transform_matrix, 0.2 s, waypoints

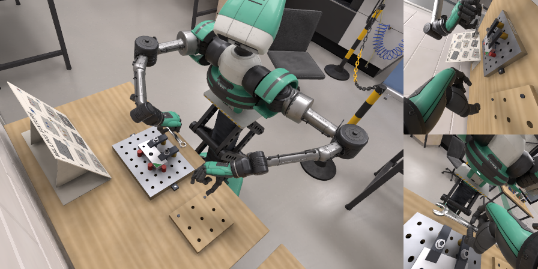R 388 7 148, -13 1 -99, -99 7 13, 4, tips 18 34 106, 18 61 108, 7 45 63, -11 43 56, -22 42 51. L 452 278 150, 57 2 -82, -35 91 -22, 32, tips 15 -14 124, 15 -79 125, 6 -44 74, -10 -40 66, -21 -39 60. Base. Camera 850 564 970, -51 -43 -75, -75 64 14
right matrix: -0.069 -0.989 -0.127 0.388 -0.998 0.068 0.007 0.007 0.002 0.127 -0.992 0.148; gripper: 0.004; thumb: 0.018 0.034 0.106; index: 0.018 0.061 0.108; middle: 0.007 0.045 0.063; ring: -0.011 0.043 0.056; little: -0.022 0.042 0.051
left matrix: -0.742 -0.352 0.570 0.452 -0.416 0.909 0.020 0.278 -0.526 -0.222 -0.821 0.150; gripper: 0.032; thumb: 0.015 -0.014 0.124; index: 0.015 -0.079 0.125; middle: 0.006 -0.044 0.074; ring: -0.010 -0.040 0.066; little: -0.021 -0.039 0.060
base: 0.000 0.000 0.000

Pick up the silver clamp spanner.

right matrix: -0.066 -0.990 -0.125 0.389 -0.998 0.066 0.010 0.007 -0.001 0.125 -0.992 0.114; gripper: 0.001; thumb: 0.018 0.038 0.104; index: 0.019 0.058 0.106; ring: -0.010 0.043 0.057; little: -0.021 0.042 0.052
left matrix: -0.745 -0.345 0.571 0.452 -0.410 0.912 0.017 0.278 -0.527 -0.221 -0.821 0.150; thumb: 0.015 -0.015 0.124
